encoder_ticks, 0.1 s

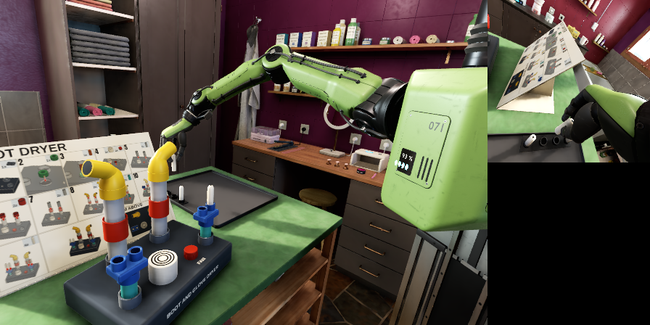R joints -50 121 63 34 114, 539 -559 158, 0 1 -100, 99 17 0, 8, tips 15 34 124, 23 57 125, 6 56 126, -10 42 59. Torso joints 691. Base. Camera 477 343 431, -19 -94 -30, -98 18 7
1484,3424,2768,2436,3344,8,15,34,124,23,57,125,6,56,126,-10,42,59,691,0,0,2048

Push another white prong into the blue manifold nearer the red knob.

1480,3425,2775,2422,3344,0,15,41,123,23,54,124,6,52,124,-10,42,59,719,0,0,2048
